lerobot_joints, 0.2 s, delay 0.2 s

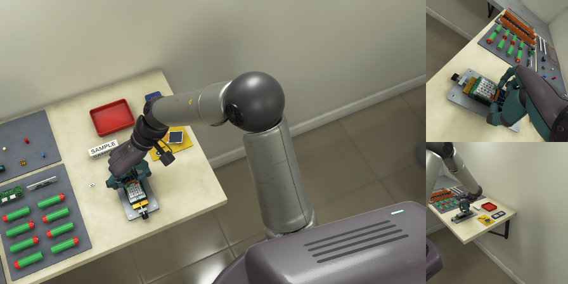R joints 4 38 12 102 -136 -46 76, 480 165 26, -13 3 -99, 19 98 0, 22, tips 17 21 107, 17 71 108, 7 44 65, -10 42 57, -22 42 52. Torso joints 648. Base. Camera -17 304 1089, 39 -31 -87, -58 -81 3
{"j1.pos": 3.9, "j2.pos": 37.5, "j3.pos": 12.4, "j4.pos": 101.8, "j5.pos": -135.7, "j6.pos": -45.7, "j7.pos": 75.9, "grip.pos": 23, "thumb_x.pos": 16.7, "thumb_y.pos": 20.7, "thumb_z.pos": 107.0, "index_x.pos": 17.3, "index_y.pos": 71.1, "index_z.pos": 108.1, "middle_x.pos": 6.6, "middle_y.pos": 44.2, "middle_z.pos": 64.6, "ring_x.pos": -10.1, "ring_y.pos": 42.4, "ring_z.pos": 57.1, "little_x.pos": -21.7, "little_y.pos": 41.7, "little_z.pos": 52.1, "t1.pos": 647.5, "forward.pos": 0.0, "left.pos": 0.0, "turn_left.pos": 0.0}

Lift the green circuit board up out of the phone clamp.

{"j1.pos": 3.8, "j2.pos": 37.2, "j3.pos": 12.2, "j4.pos": 101.6, "j5.pos": -135.9, "j6.pos": -46.1, "j7.pos": 76.2, "grip.pos": 7, "thumb_x.pos": 16.8, "thumb_y.pos": 25.2, "thumb_z.pos": 105.0, "index_x.pos": 17.3, "index_y.pos": 66.6, "index_z.pos": 106.1, "middle_x.pos": 6.6, "middle_y.pos": 44.0, "middle_z.pos": 66.5, "ring_x.pos": -10.1, "ring_y.pos": 42.2, "ring_z.pos": 58.2, "little_x.pos": -20.9, "little_y.pos": 40.7, "little_z.pos": 53.6, "t1.pos": 647.3, "forward.pos": 0.0, "left.pos": 0.0, "turn_left.pos": 0.0}
